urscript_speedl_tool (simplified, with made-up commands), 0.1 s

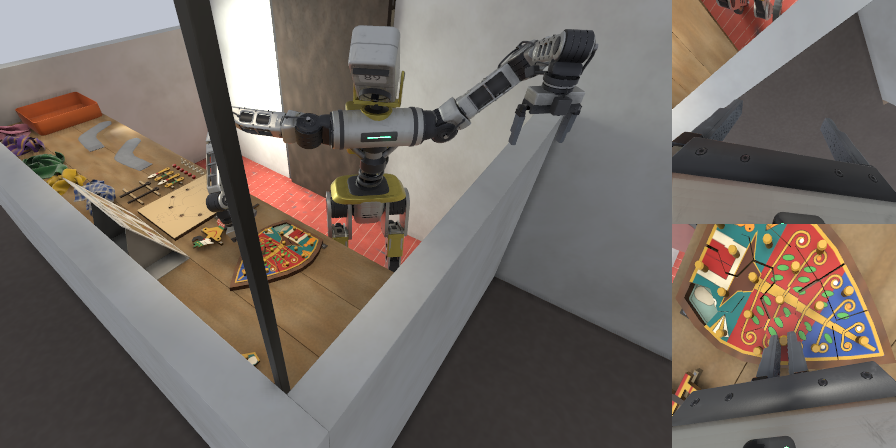R -307 894 922, 39 92 3, 7 0 -100, 11. L 491 421 798, 0 100 0, 100 0 8, 110. Base. Camera 960, -1 66 75, 100 1 0

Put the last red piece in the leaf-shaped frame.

right: speedl(in_tool([-0.009, -0.001, 0.019, 0.00, 0.00, 0.00]), a=5)
right: rq_move(255)
left: speedl(in_tool([0.000, 0.000, 0.000, 0.00, 0.00, 0.00]), a=5)
left: rq_move(0)
set_base([0.000, 0.000, 0.00])
